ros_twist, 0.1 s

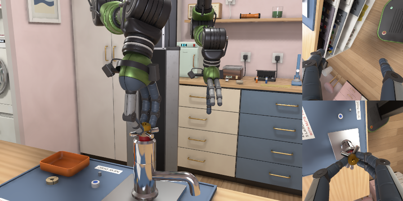R 668 5 186, -19 10 -98, -88 43 21, 17, tips 0 -18 145, 12 16 146, -12 17 147. L 254 221 122, 44 0 -90, -90 0 -44, 126, tips 0 75 145, 12 -74 147, -12 -74 147. Base. Camera 1268 41 375, -97 -3 -22, -3 100 0

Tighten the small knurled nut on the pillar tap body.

right_twist: {linear: {x: -0.013, y: -0.006, z: -0.009}, angular: {x: -0.03, y: 0.09, z: -2.05}}
right_gripper: {position: 0.002}
right_thumb: {thumb_x: 0.000, thumb_y: 0.000, thumb_z: 0.000}
right_index: {index_x: 0.000, index_y: 0.000, index_z: 0.000}
right_middle: {middle_x: 0.000, middle_y: 0.000, middle_z: 0.000}
left_twist: {linear: {x: -0.003, y: -0.001, z: 0.001}, angular: {x: 0.00, y: 0.00, z: 0.00}}
left_gripper: {position: 0.126}
left_thumb: {thumb_x: 0.000, thumb_y: 0.000, thumb_z: 0.000}
left_index: {index_x: 0.000, index_y: 0.000, index_z: 0.000}
left_middle: {middle_x: 0.000, middle_y: 0.000, middle_z: 0.000}
cmd_vel: {linear: {x: 0.000, y: 0.000}, angular: {z: 0.00}}
